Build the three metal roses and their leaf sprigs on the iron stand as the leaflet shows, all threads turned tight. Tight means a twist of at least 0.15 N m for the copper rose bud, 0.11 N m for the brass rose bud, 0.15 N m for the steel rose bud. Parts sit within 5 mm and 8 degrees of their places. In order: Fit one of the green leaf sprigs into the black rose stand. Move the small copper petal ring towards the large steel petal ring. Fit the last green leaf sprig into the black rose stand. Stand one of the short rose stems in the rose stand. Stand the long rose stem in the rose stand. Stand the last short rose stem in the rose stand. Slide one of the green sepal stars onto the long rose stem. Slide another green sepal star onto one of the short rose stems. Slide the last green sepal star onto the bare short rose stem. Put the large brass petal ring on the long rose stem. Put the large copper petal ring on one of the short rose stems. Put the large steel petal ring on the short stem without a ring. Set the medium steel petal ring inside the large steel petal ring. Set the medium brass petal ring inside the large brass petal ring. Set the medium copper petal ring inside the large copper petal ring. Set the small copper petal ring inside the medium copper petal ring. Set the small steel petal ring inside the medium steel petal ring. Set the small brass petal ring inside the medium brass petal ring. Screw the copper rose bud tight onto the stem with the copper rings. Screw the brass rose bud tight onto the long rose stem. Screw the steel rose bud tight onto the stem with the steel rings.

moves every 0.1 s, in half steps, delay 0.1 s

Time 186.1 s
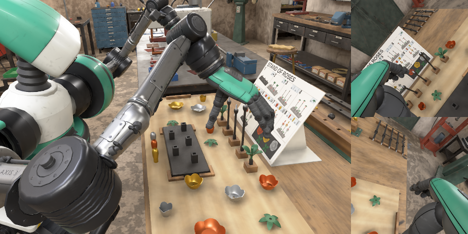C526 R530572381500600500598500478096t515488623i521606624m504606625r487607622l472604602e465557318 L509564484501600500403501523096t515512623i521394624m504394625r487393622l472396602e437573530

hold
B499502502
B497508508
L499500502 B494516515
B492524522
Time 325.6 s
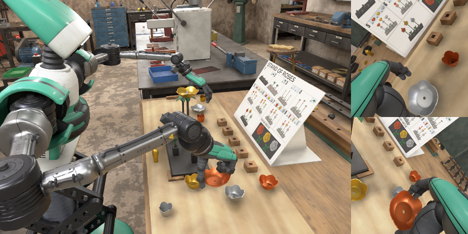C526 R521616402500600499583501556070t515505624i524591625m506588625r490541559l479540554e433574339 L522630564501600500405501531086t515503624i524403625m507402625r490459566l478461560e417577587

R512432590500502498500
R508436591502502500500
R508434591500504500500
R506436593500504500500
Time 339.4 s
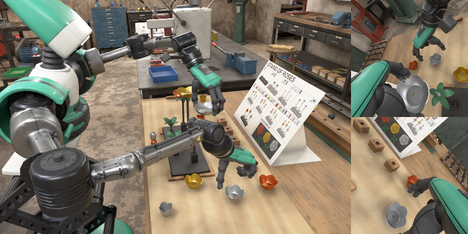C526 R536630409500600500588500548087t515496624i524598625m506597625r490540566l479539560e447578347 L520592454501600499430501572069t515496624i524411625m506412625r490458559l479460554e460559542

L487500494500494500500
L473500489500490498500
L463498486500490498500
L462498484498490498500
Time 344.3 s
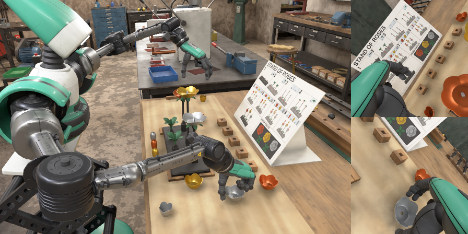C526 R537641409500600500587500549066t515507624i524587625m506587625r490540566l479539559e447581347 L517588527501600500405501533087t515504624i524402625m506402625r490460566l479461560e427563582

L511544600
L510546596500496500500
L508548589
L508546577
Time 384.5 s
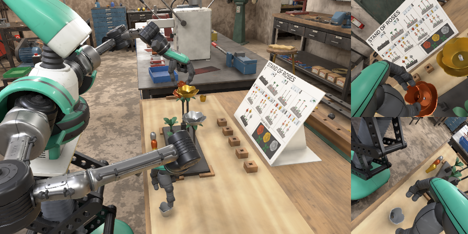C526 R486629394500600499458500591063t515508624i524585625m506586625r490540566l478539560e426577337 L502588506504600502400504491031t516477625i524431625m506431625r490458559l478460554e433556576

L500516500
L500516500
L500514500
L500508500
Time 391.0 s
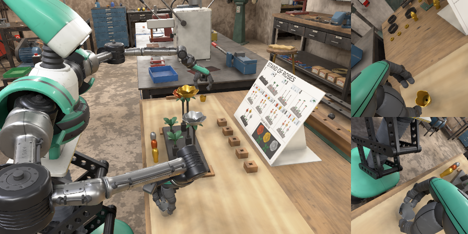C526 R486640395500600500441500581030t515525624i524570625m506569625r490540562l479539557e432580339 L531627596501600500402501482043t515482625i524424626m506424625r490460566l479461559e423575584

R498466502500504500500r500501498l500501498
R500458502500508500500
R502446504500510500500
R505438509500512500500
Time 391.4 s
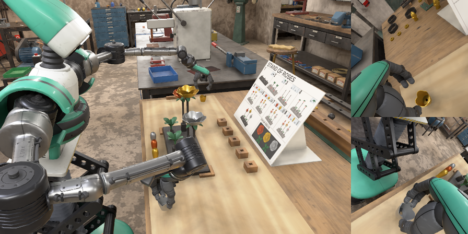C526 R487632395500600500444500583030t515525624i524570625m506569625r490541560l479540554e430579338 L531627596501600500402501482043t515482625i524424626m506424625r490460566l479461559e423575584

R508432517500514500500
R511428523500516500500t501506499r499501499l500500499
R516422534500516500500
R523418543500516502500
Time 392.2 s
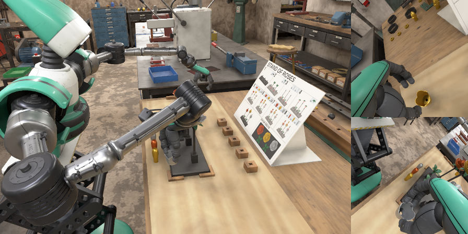C526 R495602410500600499462501593030t515525624i524570625m506569625r490542559l478541553e444576345 L531627596501600500402501482043t515482625i524424626m506424625r490460566l479461559e423575584

R542438579500510498500 L500498500
R544444579500510498500
R542452579502508498500
R540460575502506500500
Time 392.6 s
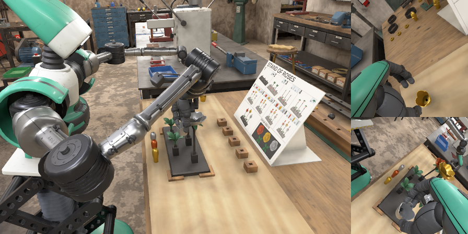C526 R503589427500600499470501595030t515525624i524570625m506569625r490542559l478541553e459573356 L531627596501600500402501482043t515482625i524424626m506424625r490460566l479461559e423575584

R536470570
R535476564500504498500
R532488558e531484546
R527500549e522488537
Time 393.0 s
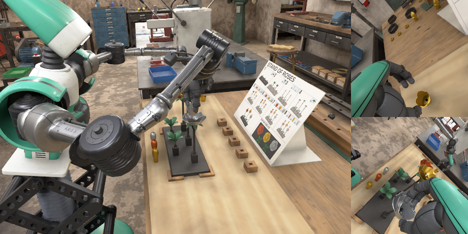C526 R511583441500600499473501596030t515525624i524570625m506569625r490542559l478541553e468570368 L531627596501600500402501482043t515482625i524424626m506424625r490460566l479461559e423575584

R518516536
R512526521
R507520511
hold
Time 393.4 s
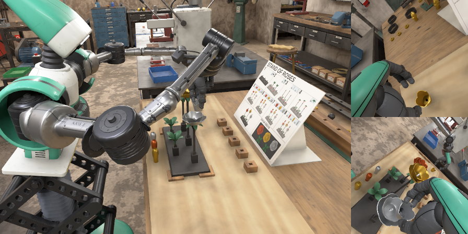C526 R514587448500600499473501596030t515525624i524570625m506569625r490542559l478541553e470570372 L531627596501600500402501482043t515482625i524424626m506424625r490460566l479461559e423575584

R498500500
hold
hold
R488500501502492502500
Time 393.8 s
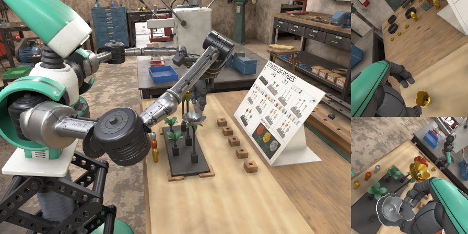C526 R514587448500600499473501596030t515525624i524570625m506569625r490542559l478541553e470571372 L531627596501600500402501482043t515482625i524424626m506424625r490460566l479461559e423575584

R478502502504484502500
R480506502504484502500
R488508501504490502500
R494512501
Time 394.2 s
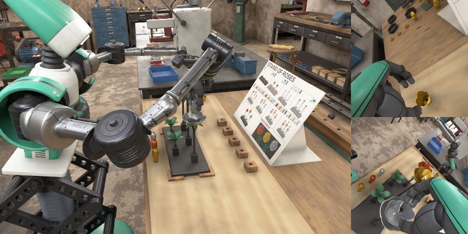C526 R511588449499600501465498593030t515525624i524570625m506569625r490542559l478541553e470572372 L531627596501600500402501482043t515482625i524424626m506424625r490460566l479461559e423575584

R498514500
R498516500
R498516500
R500516500t502506499i499496500
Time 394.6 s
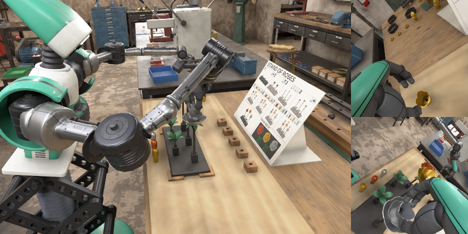C526 R510591449498600502464497593030t515525624i524570625m506569625r490542559l478541553e469574371 L531627596501600500402501482043t515482625i524424626m506424625r490460566l479461559e423575584

R500514500
R500508500
hold
hold
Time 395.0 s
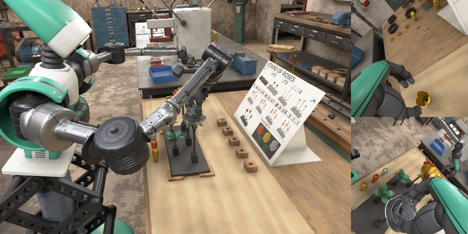C526 R510594449498600502464497593030t516524624i523570626m506569625r490542559l478541553e469575371 L531627596501600500402501482043t515482625i524424626m506424625r490460566l479461559e423575584

hold
R500502500
R500504500
hold
Rt500506499i500496499m500498500
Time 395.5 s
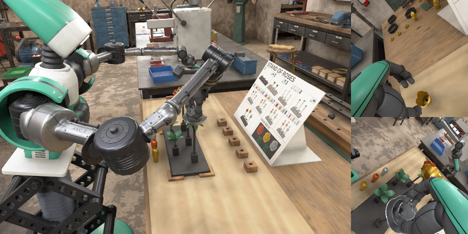C526 R511594449498600502464497593030t516525624i523570626m506569625r490542559l478541553e469575370 L531627596501600500402501482043t515482625i524424626m506424625r490460566l479461559e423575584

hold
hold
hold
hold
Rt500503500i500498500m500499500 L500510500500486498500t500501500i500499500m500498500
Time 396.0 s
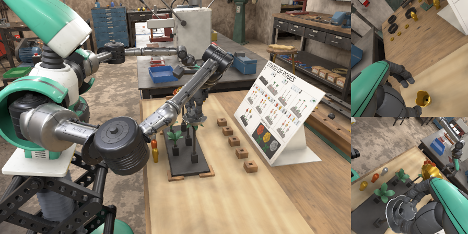C526 R511594449498600502464497593030t516525624i524570626m506569625r490542559l478541553e469575370 L531627596501600500402501482043t515482625i524424626m506424625r490460566l479461559e423575584

Rt501500500i499500500m500499500 L498522500500474498500
Rt500499500i500501500m500501500 L498532500500478500500m500499500
R498498498t500498500i500502500m500502500 L500534500t500501500
R500482500t500497500i500502500m500503500 L500534500
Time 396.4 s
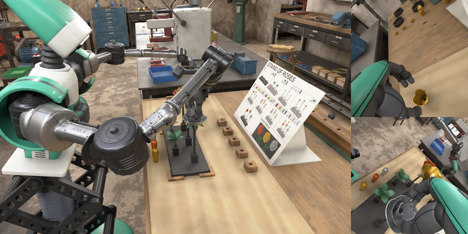C526 R510594449498600502464497593032t516524625i524571626m506569625r490542559l478541553e469575370 L531632596501600500405501469045t515483624i524423626m506423625r490460566l479461559e423576584

R500462498500502500500t500496500i500503500m500504500 L500528500e504500498
R501452492500514500500t499495500i500504500m500505500r500500502l500500502 L498522500
R504456482500526500500r500499505l500499504e486474478 L500514500
R510472467500534500500e476482465 L498508500
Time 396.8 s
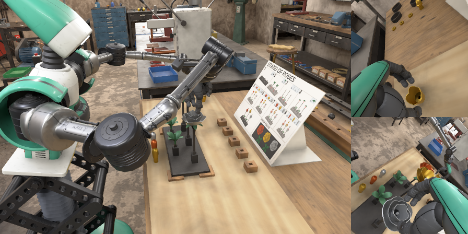C526 R511587448498600502470497595041t516519625i524575626m506575625r490542560l478540555e468571369 L531638596501600500405501469046t515484624i524423626m506423625r490460566l479461559e424577584

R515490453498538500500r500499503l501499503
R518506446498540500500r500500502 L500498500
R520516446500540498500r500500502l501500502
R520522448500538498500
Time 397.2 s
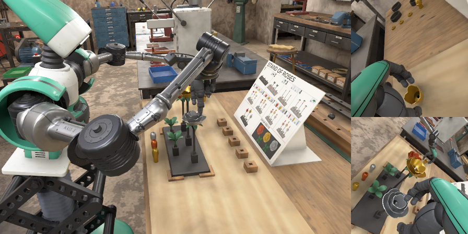C526 R514586438499600501497499600044t515518625i524576626m506576625r490541565l479539558e462571360 L531639596501600500405501469046t515484624i524423626m506423625r490460566l479461559e424576584

R518526450500538500500
R517528452500540500500
R517528452498540500500
R517530452498540500500
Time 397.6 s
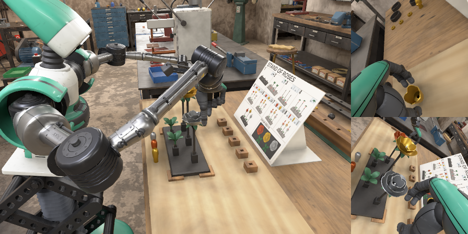C526 R519591428500600502525498597044t515518625i524576626m506576625r490541566l479539560e454573353 L531639596501600500405501469046t515484624i524423626m506423625r490460566l479461559e424576584

R517532452498540500500
R517532452500540500500
R517532452500538500500
R517532452498538500500
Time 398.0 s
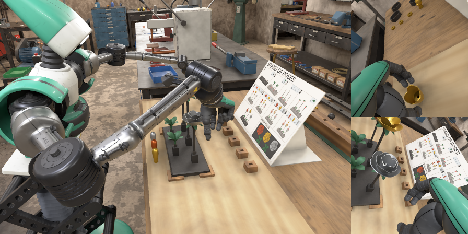C526 R522598418500600501551499586044t515518625i524576626m506576625r490541566l479539560e447575347 L531638596501600500405501469046t515484624i524423626m506423625r490460566l479461559e424576584

R515534453498540500500
R515534453500540500500
R517532456500538500500
R517530460498536500500
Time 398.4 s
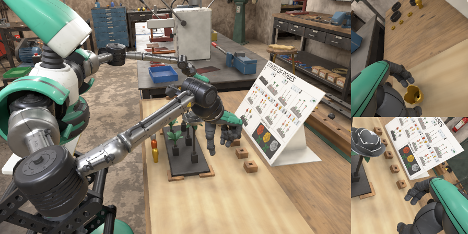C526 R526605409500600500573500568044t515518625i524576626m506576625r490541566l479539560e442576343 L531638596501600500405501469046t515484624i524423626m506423625r490460566l479461559e424576584

R512526465498530500500
R506516479500518500500
hold
hold
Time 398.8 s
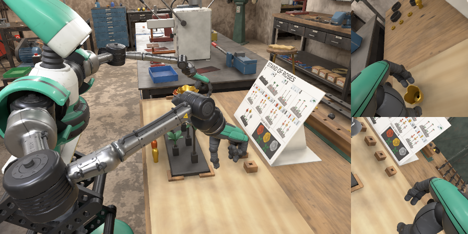C526 R528610403500600500584500554044t515518625i524576626m506576625r490541566l479539560e439576342 L531638596501600500405501469046t515484624i524423626m506423625r490460566l479461559e424576584

hold
Lt500495500i500506500m500505500
hold
Lt500495500i500506500m500505500
Lt500495500i500504500m500505500
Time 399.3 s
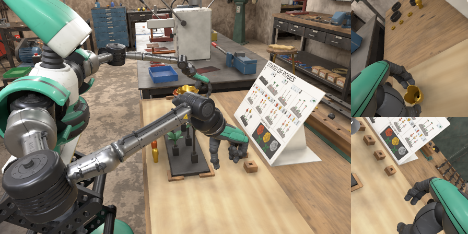C526 R528610403500600500584500554044t515518625i524576626m506576625r490541566l479539560e439576342 L531638596501600500405501469036t515479625i524429626m506428625r490460566l479461559e424576584

Lt500496500m500505500
Lt500498499i500503499m500500499
Lt501495499i499504499m500500499r500500498l500500498
Lr500500497
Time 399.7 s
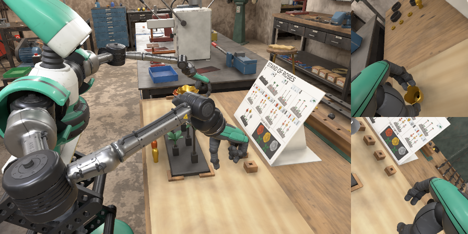C526 R528610403500600500584500554044t515518625i524576626m506576625r490541566l479539560e439576342 L531639596501600500405501469032t515477624i524431625m506430624r490460565l479461559e424576584

Lt501494499i499504499m500502500r500500497l501500497
Lr500500497
L500492500r500500497l500500498
L500482500l500499498
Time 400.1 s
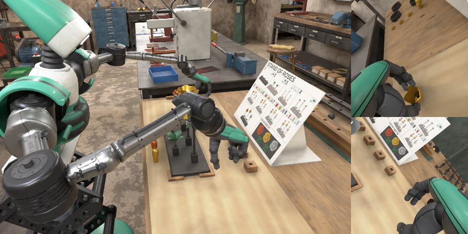C526 R528610403500600500584500554044t515518625i524576626m506576625r490541566l479539560e439576342 L531638596501600500405501469031t515477624i524431625m506431625r490460561l479461556e424576584

L498470496
L497464492t500495499r500499499l500499499
L496458483
L493454471
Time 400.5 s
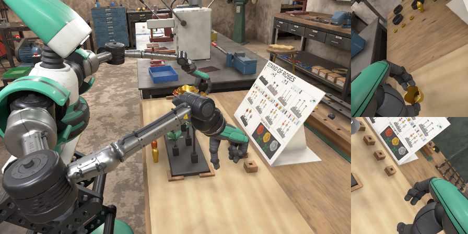C526 R528610403500600500584500554044t515518625i524576626m506576625r490541566l479539560e439576342 L531631594501600500405501469031t515477624i524431625m506431625r490459560l478460554e422575584

L490448461500502500500
L487448450
L486444440
L486444430500502502500
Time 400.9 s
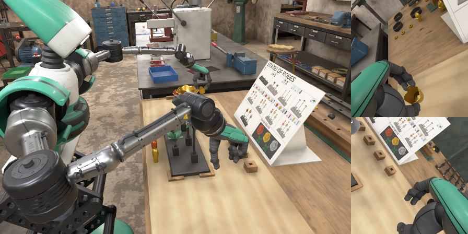C526 R528610403500600500584500554044t515518625i524576626m506576625r490541566l479539560e439576342 L529621584502600500405502470031t515477624i524431625m506431625r490459560l478459554e420572586

L484442424
L481442417498502500500
L479440413498502500500e502480498
Re500494500 L480442411500504502500e509476495
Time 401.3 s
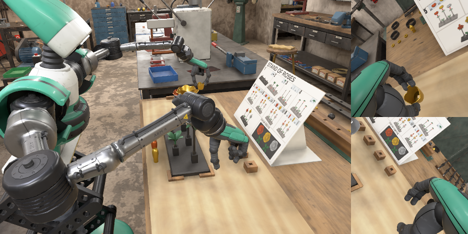C526 R528610403500600500584500554044t515518625i524576626m506576625r490541566l479539560e440576342 L525609567502600499404502471031t515477624i524431625m506431625r490459560l478459554e419569586

L480444409500504502500e515478492
L480444407e519476488
L478448407e524478487
L480446407500502500500e530474481
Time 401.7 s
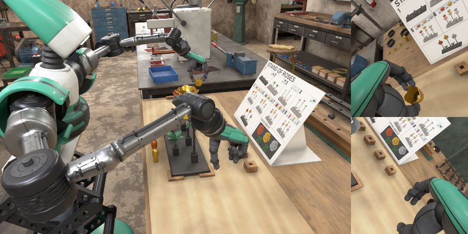C526 R528609403500600500584500554044t515518625i524576626m506576625r490541566l479539560e439575342 L521597548502600500404502473031t515477624i524431625m506431625r490459560l478459554e423564583

R500500500 L480450407500504502500e532474479
L480448405e533470475
L478452405e535468472
L478452405500502500500e538470468
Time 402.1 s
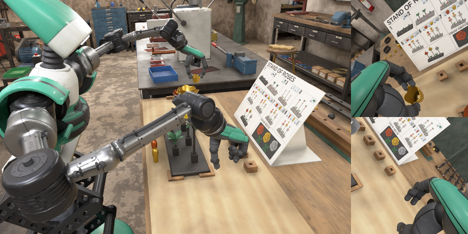C526 R528610403500600500584500554044t515518625i524576626m506576625r490541566l479539560e439575342 L517588529501600500403501474031t515477624i524431625m506431625r490459560l478459554e430558579

L478452405e538468464
L478454405500504500500e537464460
L480456405
L480460407500502502500
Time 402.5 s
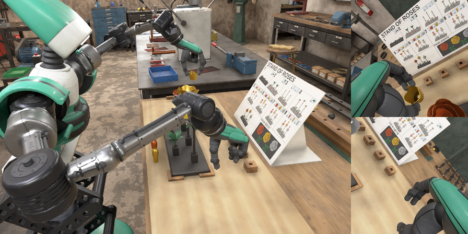C526 R528610403500600500584500554044t515518625i524576626m506576625r490541566l479539560e439576342 L513578509501600500403501476031t515477624i524431625m506431625r490459560l478459554e438551570

L480464411
L481470415500502500500
L482476424e525472452
L484484430500502500500e521474454
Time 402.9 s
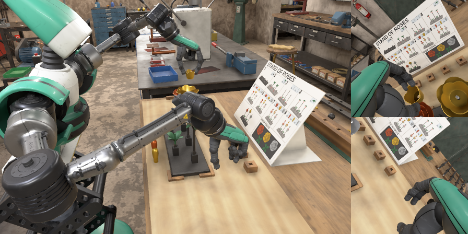C526 R528610403500600500584500554044t515518625i524576626m506576625r490541566l479539560e439575342 L509572492501600500403501477031t515477624i524431625m506431625r490459560l478459554e445545560

L486496442e518484462
L491512457498502500500e515496475
L495514475
L497508492
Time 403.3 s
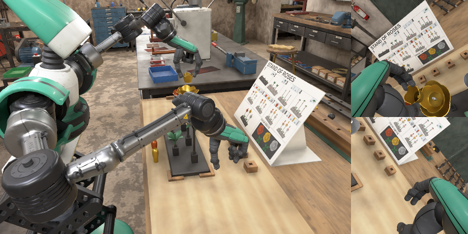C526 R529609403500600500584500554044t515518625i524576626m506576625r490541566l479539560e439575342 L507573482501600499402501478031t515477624i524431625m506431625r490459560l478459554e448543554

hold
L500500500
hold
hold
L495500487502508496500
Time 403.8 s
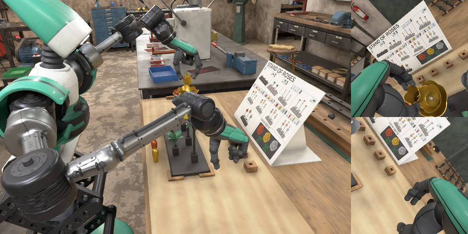C526 R528610403500600500584500554044t515518625i524576626m506576625r490541566l479539560e439575342 L507573482501600499402501478031t515477624i524431625m506431625r490459560l478459554e448543554

L492500477503514494500
L491504475503514494500
L494508483502508496500
L497512494
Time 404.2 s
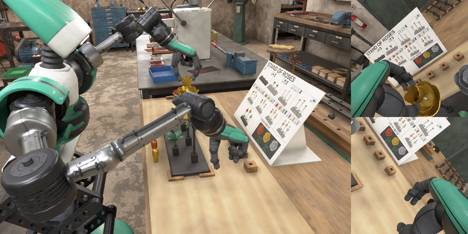C526 R528610403500600500584500554044t515518625i524576626m506576625r490541566l479539560e439575342 L506574478505600501401505486031t515477624i524431625m506431625r490459560l478459554e449543553

L500514500500502498500
L500516500
L500516500
L498516500
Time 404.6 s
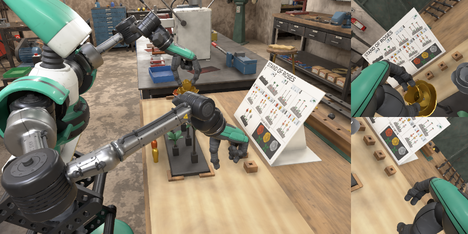C526 R528610403500600500584500554044t515518625i524576626m506576625r490541566l479539560e439575342 L506578477505600501401505487031t515477624i524431625m506431625r490459560l478459554e449545553

L500514500
L500508500
hold
hold
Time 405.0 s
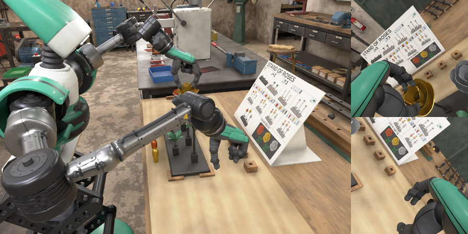C526 R528610403500600500584500554044t515518625i524576626m506576625r490541566l479539560e439575342 L506580477505600501401506487031t515477624i524431625m506431625r490459560l478459554e450546554

L498502500
L498504500
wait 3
L500500500t501498500i500502500
Lt499500500i500501500m500501500
